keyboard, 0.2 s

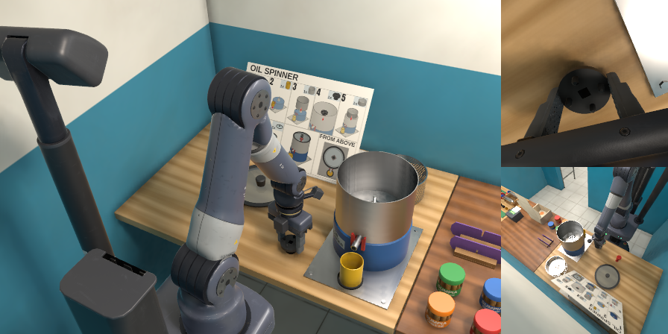R 30 1036 938, 0 100 0, 72 0 -70, 54. Base. Camera 1065, -5 63 77, 100 7 0

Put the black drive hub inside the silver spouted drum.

> d1 r9 x10
